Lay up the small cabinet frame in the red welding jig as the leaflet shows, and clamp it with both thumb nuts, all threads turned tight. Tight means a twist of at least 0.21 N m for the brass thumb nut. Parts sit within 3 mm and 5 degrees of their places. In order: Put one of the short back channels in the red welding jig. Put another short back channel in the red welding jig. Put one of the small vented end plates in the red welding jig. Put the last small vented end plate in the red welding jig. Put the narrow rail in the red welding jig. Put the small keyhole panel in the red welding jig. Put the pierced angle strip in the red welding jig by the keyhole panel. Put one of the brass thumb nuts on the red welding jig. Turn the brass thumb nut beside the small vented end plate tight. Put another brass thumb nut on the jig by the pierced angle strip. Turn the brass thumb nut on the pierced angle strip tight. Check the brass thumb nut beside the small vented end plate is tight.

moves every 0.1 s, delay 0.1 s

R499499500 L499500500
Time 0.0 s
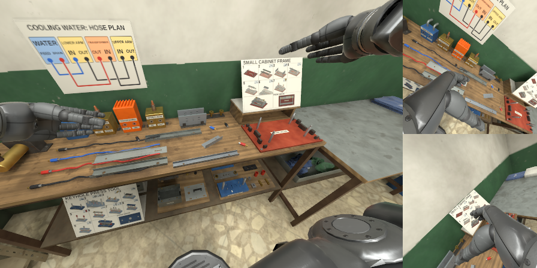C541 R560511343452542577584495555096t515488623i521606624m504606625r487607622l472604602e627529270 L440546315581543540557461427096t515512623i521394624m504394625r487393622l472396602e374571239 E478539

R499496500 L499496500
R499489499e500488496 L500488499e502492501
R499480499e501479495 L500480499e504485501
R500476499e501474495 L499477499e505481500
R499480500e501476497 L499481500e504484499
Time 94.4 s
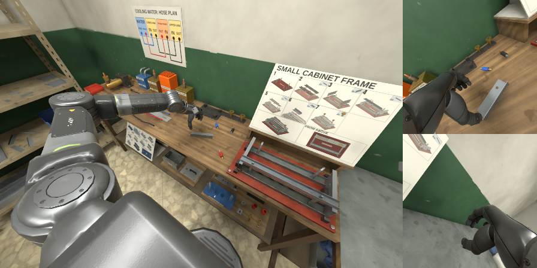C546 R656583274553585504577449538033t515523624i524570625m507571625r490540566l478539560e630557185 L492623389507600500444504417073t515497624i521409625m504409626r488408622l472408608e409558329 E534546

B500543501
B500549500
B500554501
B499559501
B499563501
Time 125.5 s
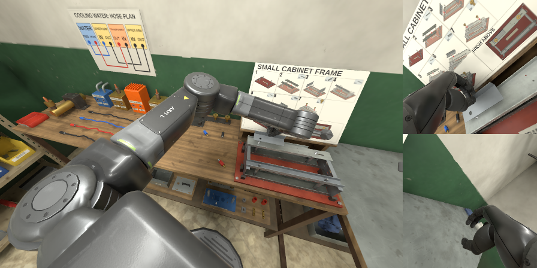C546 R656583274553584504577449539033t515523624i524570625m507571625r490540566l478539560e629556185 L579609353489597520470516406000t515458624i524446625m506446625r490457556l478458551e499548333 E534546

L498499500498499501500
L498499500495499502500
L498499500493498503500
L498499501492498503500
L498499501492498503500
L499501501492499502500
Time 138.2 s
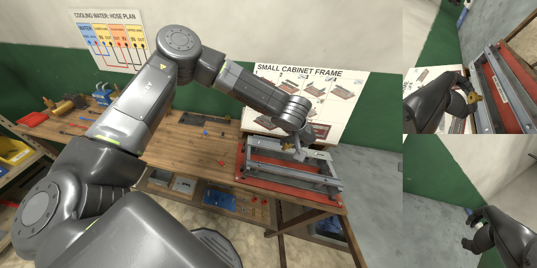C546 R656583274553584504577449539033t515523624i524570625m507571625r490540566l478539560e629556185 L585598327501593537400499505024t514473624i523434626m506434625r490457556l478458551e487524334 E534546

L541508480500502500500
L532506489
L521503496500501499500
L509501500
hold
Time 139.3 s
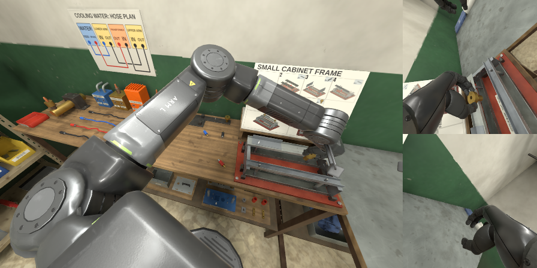C546 R656583274554584504577449539033t515523624i524570625m507571625r490540566l478539560e629556185 L602602320502593537400499508024t514473624i523434626m506434625r490457556l478458551e505531326 E534546

B514470527
L504500499 B518461534
B521454540
B524449545
B525446548
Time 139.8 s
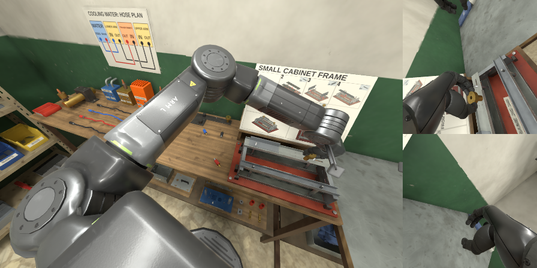C546 R657583274554584504577449538033t515523624i524570625m507571625r490540566l478539560e630557185 L603602320502593537400499508024t514473624i523434626m506434625r490457556l478458551e506531326 E534546

B525446548
B525447547
B523451544
B520457538
B517464532
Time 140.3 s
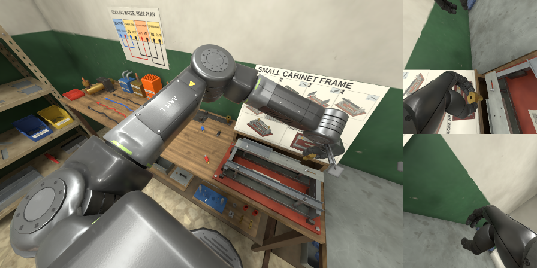C546 R656584274553585504577449538033t515523624i524570625m507571625r490540566l478539560e628557186 L602602320502593537400499508024t514473624i523434626m506434625r490457556l478458551e504531327 E534546

B513473524
B507484515
hold
hold
hold
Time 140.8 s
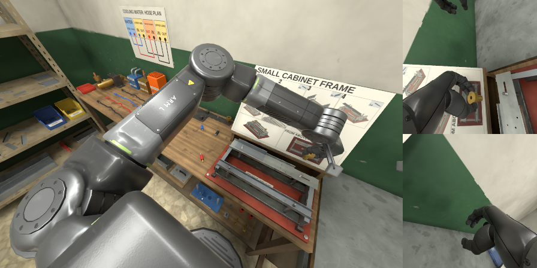C546 R655584274553585504577449539033t515523624i524570625m507571625r490540566l478539560e627556185 L601602320502593537400499508024t514473624i523434626m506434625r490457556l478458551e502531327 E534546

Lt502479494
hold
hold
hold
hold
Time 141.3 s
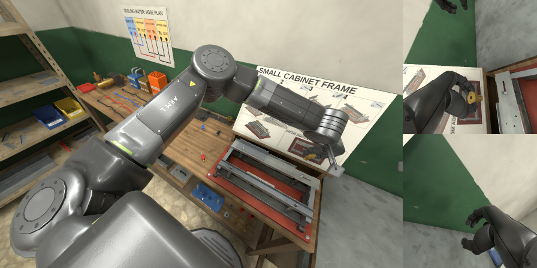C546 R656583274553584504577449539033t515523624i524570625m507571625r490540566l478539560e629557185 L602602320502593537400499508024t514473624i523434626m506434625r490457556l478458551e505531326 E534546

hold
hold
L498499499
L497501493
L494504486
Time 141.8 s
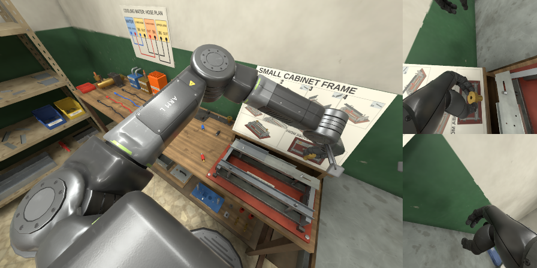C546 R656583274554584504577449539033t515523624i524570625m507571625r490540566l478539560e629556185 L602602320502593537400499508024t514473624i523434626m506434625r490457556l478458551e505531326 E534546

L489507477500501499500
L487509473
L488508476
L491506482500501500500
L495503490
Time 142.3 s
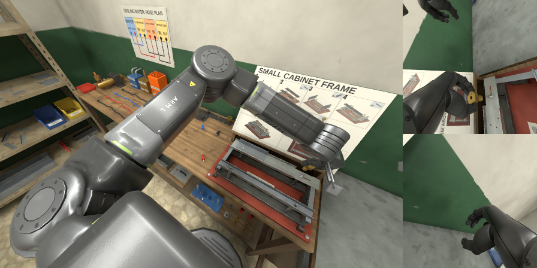C546 R656583274553584504577449539033t515523624i524570625m507571625r490540566l478539560e629556185 L598606310504593537400500509024t514473624i523434626m506434625r490457556l478458551e505532326 E534546

hold
hold
hold
L498498500499500500500
L498499500497500500500e498499501
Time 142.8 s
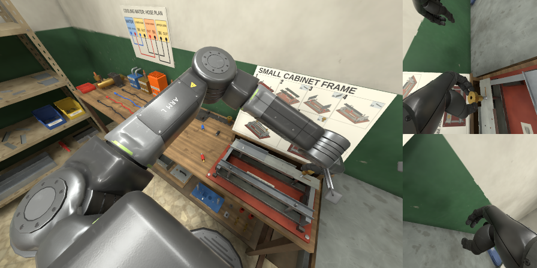C546 R656583274553584504577449539033t515523624i524570625m507571625r490540566l478539560e629556185 L597607307504593537400500510024t514473624i523434626m506434625r490457556l478458551e505532326 E534546

L498500501496500500500e499500501
L499502501496500500500
L499505500497500499500
L498507499
L497505500500502500500
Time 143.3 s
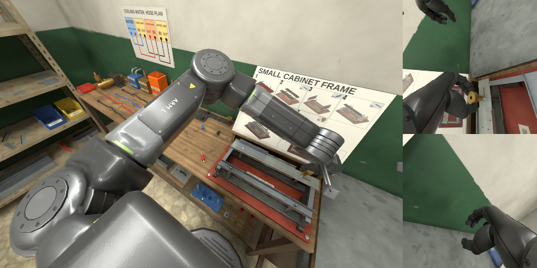C546 R656584274553584504577449539033t515523624i524570625m507571625r490540566l478539560e629557185 L597609308504595531400501510024t514473624i523434625m506434625r490457556l478458551e505533327 E534546

L497505500500505501500t504479494
L497505500500507501500
L499501500500508500500
L498499500500508499500
L498498500500508499500
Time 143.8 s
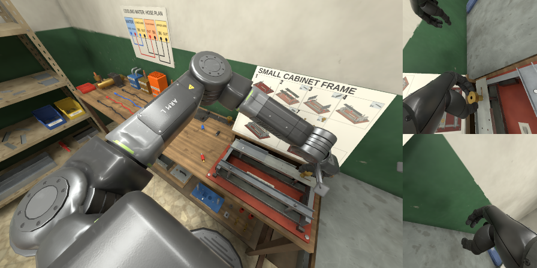C546 R656584274553584504577449539033t515523624i524570625m507571625r490540566l478539560e629557185 L597610308506595531402500519024t516473625i523434626m506435625r490457556l478458551e503535328 E534546

L498499499500508500500t500478493i499511496
L498499499500509500500
L498499500500509500500
L498499500499508500500
L498499500499508500500e500499500
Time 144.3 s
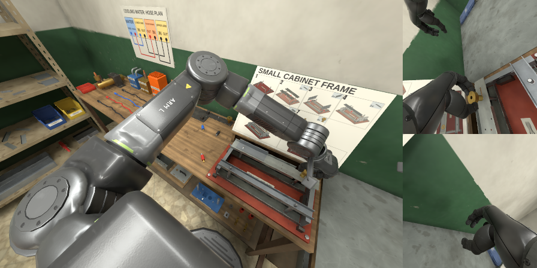C546 R656584274553584504577449539033t515523624i524570625m507571625r490540566l478539560e629557185 L597611308511595530406500534024t516473624i524434625m506434625r490457556l478458551e501535330 E534546

L498499500500508500500
L498500499500509500500
L498500500500509499500
L498500500500507499500
L498500500500505500500
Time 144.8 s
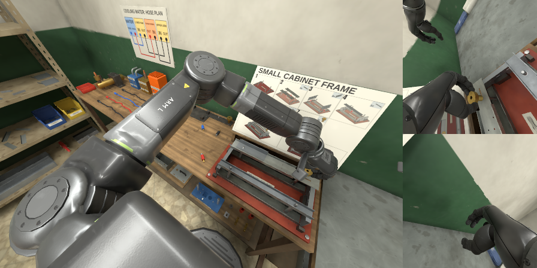C546 R656583274553584504577449539033t515523624i524570625m507571625r490540566l478539560e629557185 L597610308516595527412501547024t515473624i524434625m506434625r490457556l478458551e500535331 E534546

L499500499500503500500
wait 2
Lt500489497i499505499m500505498
Lt501500500i500500501m500501500
Lt500501500i500499500m500499500
L498500500t500501500i500498500m500498500
L498500500t500501500m500498500
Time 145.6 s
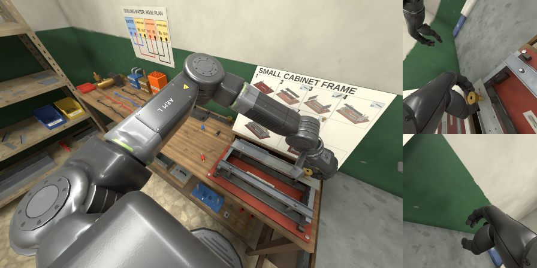C546 R656583274553584504577449539033t515523624i524570625m507571625r490540566l478539560e629557185 L597610308517595527414501550027t516475625i524433626m506434625r490457556l478458551e500536331 E534546

Lt500502500i500497500m500497500
Lt500508500i500492500m500492500r500502503l500501503
Lt500507500m500492500r500503504
Lr500502507l501502506
Lt500501500l500501503
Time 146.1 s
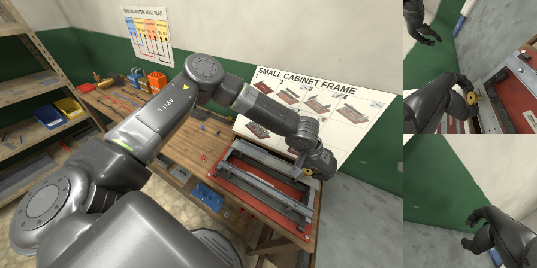C546 R656583274553584504577449539033t515523624i524570625m507571625r490540566l478539560e629557185 L597611308517595527414501550041t515482625i524425625m506425625r490459559l478459553e499536331 E534546

Lr500501503
Lr500500502l500500502
L499499500499500501500r500500502
L499498501497500502500r500500502
L499498501493500504500l501500502
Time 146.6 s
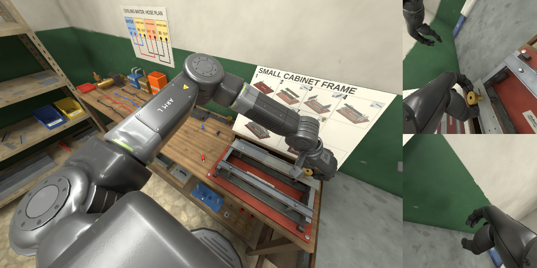C546 R656583274553584504577449539033t515523624i524570625m507571625r490540566l478539560e629557185 L597611308516595527413501550044t515483625i524424625m506423625r490460565l478460558e499537332 E534546

L500498503490500506500r500500501
L500498503487500508500
L501498503486500509500e507520498
L500498502488501507500
L500498500491501505500
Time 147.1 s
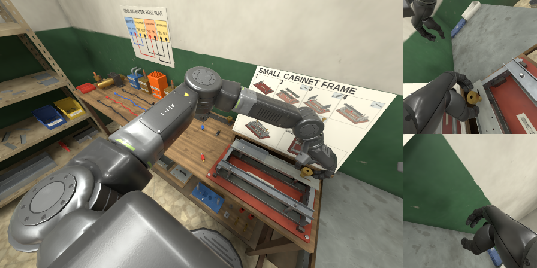C546 R656583274553584504577449539033t515523624i524570625m507571625r490540566l478539560e629557185 L597611308505599509413500550044t515483625i524424625m506423625r490460566l479461559e500545332 E534546

L499498500494500503500
hold
L498498500
L498499500
hold
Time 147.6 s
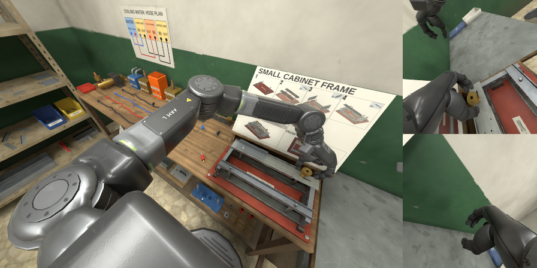C546 R656584274553584504577449539033t515523624i524570625m507571625r490540566l478539560e629557185 L597611308500600500414500551044t515483625i524424625m506423625r490460566l479460559e501549332 E534546

hold
hold
L512500501
L525500501501500500500
L528500496
L521499490e522511483
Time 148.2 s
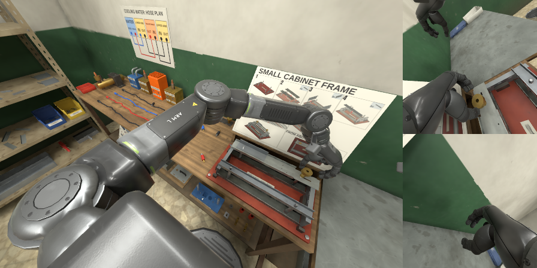C546 R656584274554584504577449539033t515523624i524570625m507571625r490540566l478539560e629557185 L604611309499600500414499550049t515487625i524424625m506423625r490460566l479460559e506551328 E534546

L512499483t501494499e511512490
L502500478t503493499e505511496
L491499479t506493500e495508504
L482499484e487507510
L477500496t508502501
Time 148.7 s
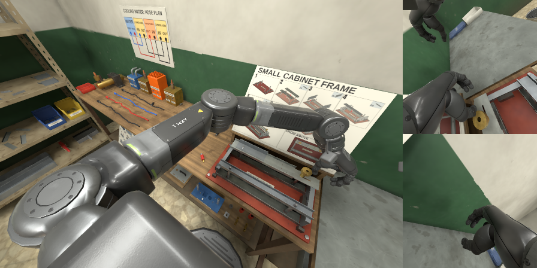C546 R656583274553584504577449538033t515523624i524570625m507571625r490540566l478539560e629556185 L606610301500600501414500551038t511476623i524424625m506423625r490460566l479460559e510555324 E534546

L477500508t506506501
L484500517t503508501
L494500522500500500500t499511501
L506500522t494511501
L514500517t492509501
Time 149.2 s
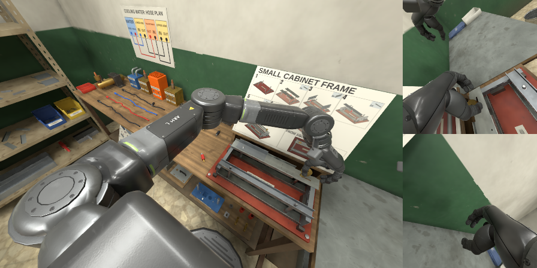C546 R656583274554584504577449539033t515523624i524570625m507571625r490540566l478539560e630557186 L601611305500600500414500551044t527482624i524424625m506423625r490460566l479460559e504557330 E534546

L520500506t488501500
L520499493t490494500
L512499483t492490500
L502498478t498488500
L490498480t503491500
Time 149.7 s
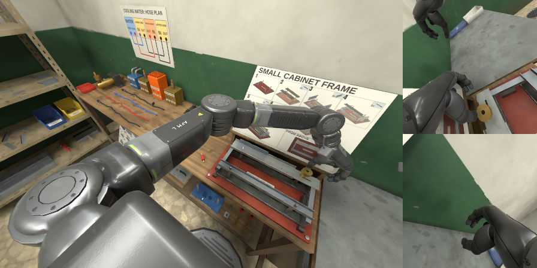C546 R656584274553585504577449539033t515523624i524570625m507571625r490540566l478539560e629556185 L608611305500600500414499551049t507488624i524424625m506423625r490460566l479460559e511558324 E534546

L482499485t507494500e489494510
L477500496t509500500
L477500507t509505501
L484501517t506510502
L493501523t502516503
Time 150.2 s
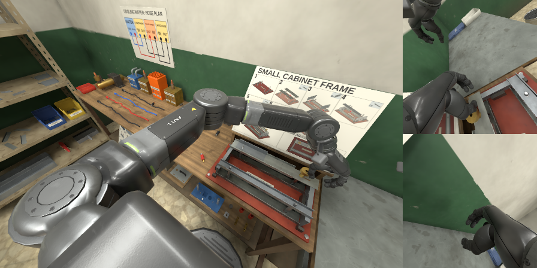C546 R656583274554584504577449538033t515523624i524570625m507571625r490540566l478539560e629557186 L601611302500600500414500551031t519470622i524424625m506423625r490460566l479460559e505556329 E534546

L504501523t496517502
L513501520t492518502
L519500511t487513501
L521500498t486500500
L514500484t488492500
